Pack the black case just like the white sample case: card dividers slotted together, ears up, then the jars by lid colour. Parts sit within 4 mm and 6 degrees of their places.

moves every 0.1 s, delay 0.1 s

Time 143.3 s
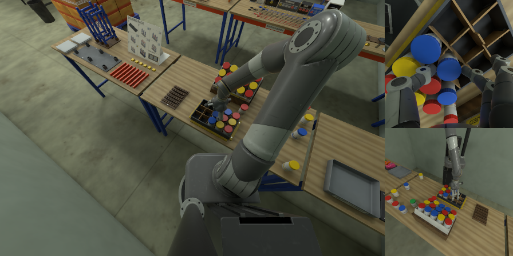C564 R541692376500600505479495598055t500460676i530595676m500538678r470595676e568543321

R500500500i500521487r500517490
R500499500i500516489r500516489
R500494500i500511492r500513490
R502488499i500506495r500510492
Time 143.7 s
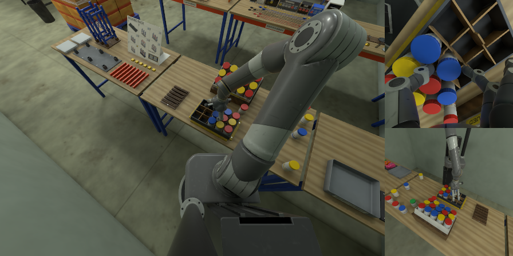C564 R541692376500600505478495598062t500456676i530620661m500541678r470617663e568543321

R512482495i500503497
R524479490i500502498
R537485486
R545493482i500504496r500501499
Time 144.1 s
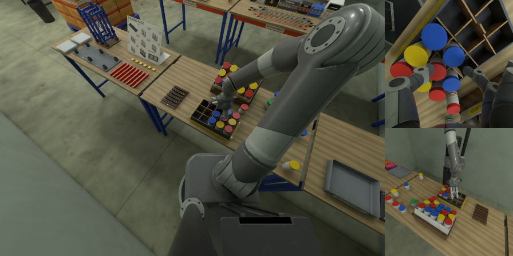C564 R549684373500600506478494597062t500456676i530622660m500541678r470624658e570538313

R548498482499500501500
R549500482
R549501481
R548500481i500504496e520501479
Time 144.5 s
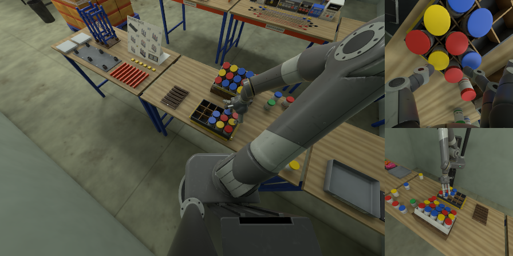C564 R570683365499600505478495597062t500456676i530622659m500541678r470625657e578536302

R548500482e520503479
R550500483e518504480
R550500484e518505481
R549500485e518506483
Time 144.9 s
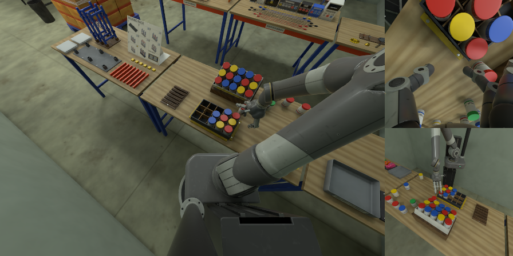C564 R592683357499600505478495597062t500456676i530622659m500541678r470625657e587537292

R550501486e518508484
R551500487499500499500e518509485
R550500488
R550500490
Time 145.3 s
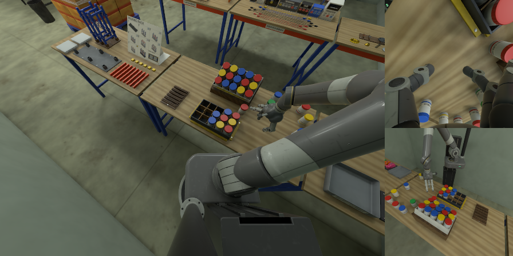C564 R615683351499600505478495597062t500456676i530622659m500541678r470625657e596541284

R551501491500500500500
R551500492
R551500492
R551500493
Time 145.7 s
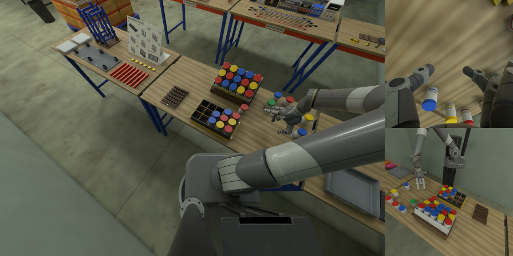C564 R638683347498600504478495597062t500456676i530622659m500541678r470625657e604547279

R551500495e519520494
R552501495e520523495
R552501495e518523499
R550501495e517523501
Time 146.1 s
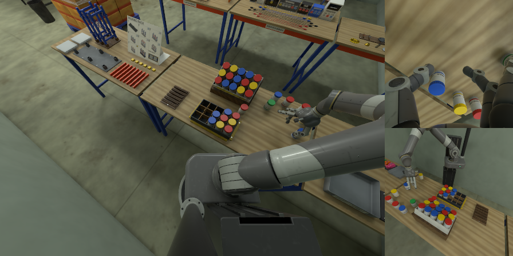C564 R661684344498600504478495597062t500456676i530622659m500541678r470625657e613556277

R546503495e516524503
R541504496e514523504
R529505497e511518504
R516505498
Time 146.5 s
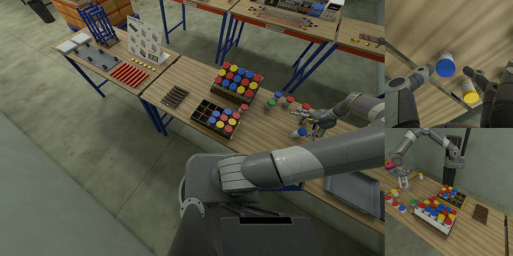C564 R681685342498600504478495597062t500456676i530622659m500541678r470625657e620567278

R506503500
hold
R500500500
hold
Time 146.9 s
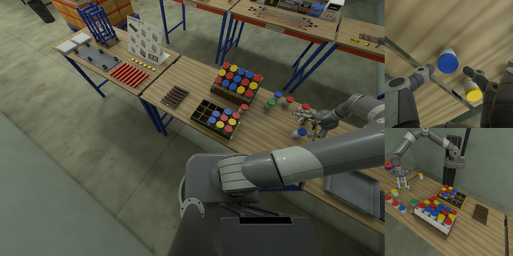C564 R684686342499600504478496597062t500456676i530622659m500541678r470625657e622570278

hold
R499503500
R499508500500499500500
R499513500
R500514500t500504500i500503497m500496500
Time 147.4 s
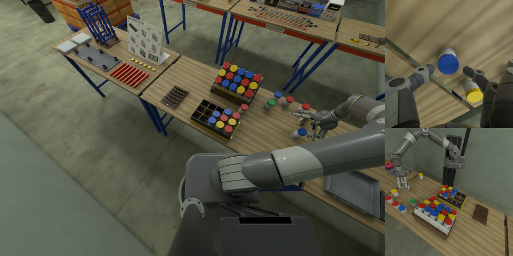C564 R684688342499600504477496597062t500456676i530622659m500541678r470625657e623571279

R500512500t500507500m500494500
R500509500t500505499i500502498m500492499r500498502
R500505500t500502500i500503497m500498500r500500501
Rt500504500m500496500
